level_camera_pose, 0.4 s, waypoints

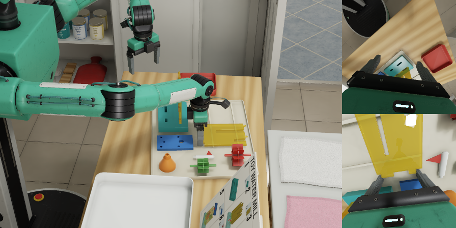R 91 1316 1597, 1 100 0, 3 0 -100, 94. L -110 1153 1802, 0 100 0, 78 0 62, 104. Base. Camera 2187, -1 61 79, 100 1 0
R523829649501600500503500400094 L473788701500600500578500562104 B500500500

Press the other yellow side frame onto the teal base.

R523816649504600504507504400084 L478785695496600496552506585055
